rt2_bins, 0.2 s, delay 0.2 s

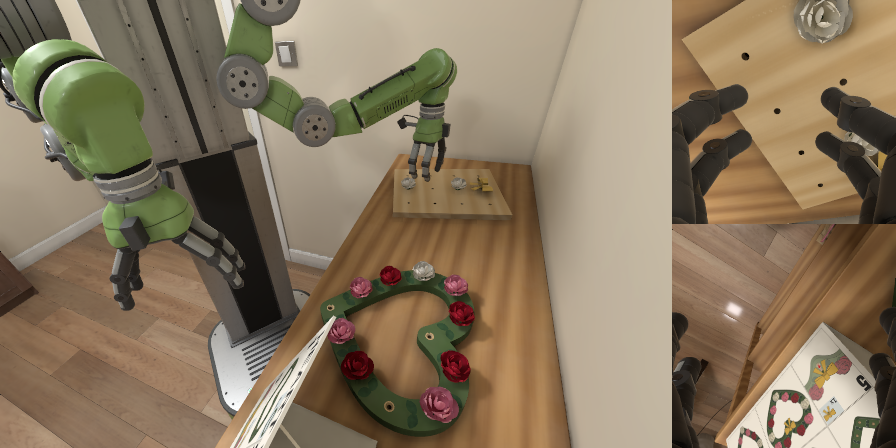R 387 -106 207, 0 0 -100, 31 95 1, 126, tips 18 -74 147, 18 74 147, -18 74 147, -18 -74 147. L 192 526 110, 1 -1 -100, -40 92 -1, 49, tips 18 33 147, 18 -33 147, -18 -32 147, -18 33 147. Base. Camera 773 -41 512, -73 34 -58, 48 87 -8

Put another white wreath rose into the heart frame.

0 128 128 128 128 128 128 0 128 128 128 128 128 128 128 128 128 128 128 128 110 128 128 129 128 127 155 128 128 128 128 128 128 128 128 128 128 128 128 128 128 128
